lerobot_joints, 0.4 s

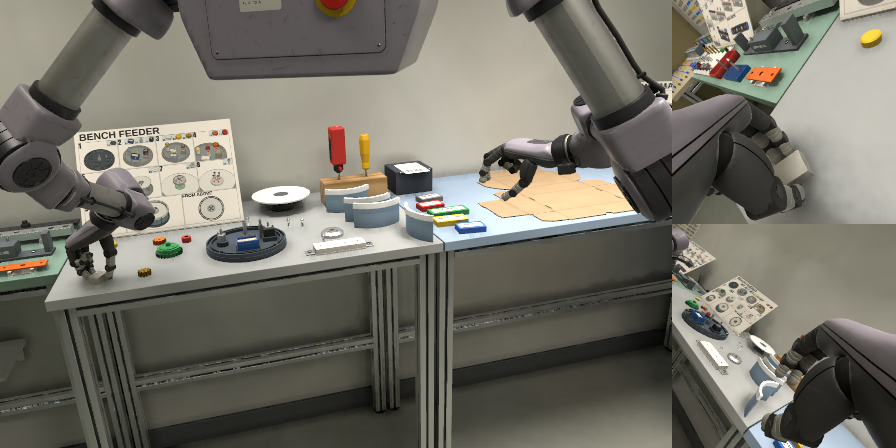R joints -7 34 109 96 -59 -66, 430 -220 177, 25 51 -83, 37 74 56, 40, tips 15 19 124, 23 74 126, 5 75 125, -11 40 66, -27 38 60. L joints -31 40 91 -1 -67 110, 219 611 19, 0 0 -100, 1 -100 0, 32, tips 15 -24 124, 23 -71 126, 5 -71 125, -11 -40 66, -27 -38 59. Torso joints 623. Base. Camera -702 -228 503, 90 28 -34, 28 -96 -6
{"right_j1.pos": -6.9, "right_j2.pos": 34.4, "right_j3.pos": 109.4, "right_j4.pos": 96.3, "right_j5.pos": -59.1, "right_j6.pos": -66.4, "right_grip.pos": 42, "right_thumb_x.pos": 14.8, "right_thumb_y.pos": 19.3, "right_thumb_z.pos": 124.5, "right_index_x.pos": 22.9, "right_index_y.pos": 74.1, "right_index_z.pos": 125.7, "right_middle_x.pos": 5.0, "right_middle_y.pos": 74.6, "right_middle_z.pos": 125.1, "right_ring_x.pos": -11.3, "right_ring_y.pos": 40.0, "right_ring_z.pos": 66.2, "right_little_x.pos": -27.0, "right_little_y.pos": 37.5, "right_little_z.pos": 59.6, "left_j1.pos": -31.3, "left_j2.pos": 40.1, "left_j3.pos": 91.4, "left_j4.pos": -0.9, "left_j5.pos": -67.2, "left_j6.pos": 110.1, "left_grip.pos": 33, "left_thumb_x.pos": 14.9, "left_thumb_y.pos": -24.3, "left_thumb_z.pos": 124.4, "left_index_x.pos": 22.6, "left_index_y.pos": -71.0, "left_index_z.pos": 125.6, "left_middle_x.pos": 5.0, "left_middle_y.pos": -70.9, "left_middle_z.pos": 125.3, "left_ring_x.pos": -11.3, "left_ring_y.pos": -40.0, "left_ring_z.pos": 65.9, "left_little_x.pos": -27.1, "left_little_y.pos": -37.9, "left_little_z.pos": 59.5, "t1.pos": 622.7, "forward.pos": 0.0, "left.pos": 0.0, "turn_left.pos": 0.0}

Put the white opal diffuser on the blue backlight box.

{"right_j1.pos": -6.9, "right_j2.pos": 34.4, "right_j3.pos": 109.4, "right_j4.pos": 96.3, "right_j5.pos": -59.1, "right_j6.pos": -66.4, "right_grip.pos": 42, "right_thumb_x.pos": 14.5, "right_thumb_y.pos": 18.7, "right_thumb_z.pos": 124.6, "right_index_x.pos": 23.0, "right_index_y.pos": 74.3, "right_index_z.pos": 125.7, "right_middle_x.pos": 5.0, "right_middle_y.pos": 75.0, "right_middle_z.pos": 125.2, "right_ring_x.pos": -11.3, "right_ring_y.pos": 39.9, "right_ring_z.pos": 65.5, "right_little_x.pos": -27.0, "right_little_y.pos": 37.5, "right_little_z.pos": 59.7, "left_j1.pos": -31.3, "left_j2.pos": 40.2, "left_j3.pos": 91.4, "left_j4.pos": -0.9, "left_j5.pos": -67.3, "left_j6.pos": 110.2, "left_grip.pos": 9, "left_thumb_x.pos": 15.0, "left_thumb_y.pos": -29.3, "left_thumb_z.pos": 124.0, "left_index_x.pos": 21.6, "left_index_y.pos": -64.9, "left_index_z.pos": 125.5, "left_middle_x.pos": 5.0, "left_middle_y.pos": -62.2, "left_middle_z.pos": 125.5, "left_ring_x.pos": -11.3, "left_ring_y.pos": -40.0, "left_ring_z.pos": 65.4, "left_little_x.pos": -27.0, "left_little_y.pos": -38.2, "left_little_z.pos": 59.2, "t1.pos": 622.7, "forward.pos": -0.1, "left.pos": 0.0, "turn_left.pos": 0.0}
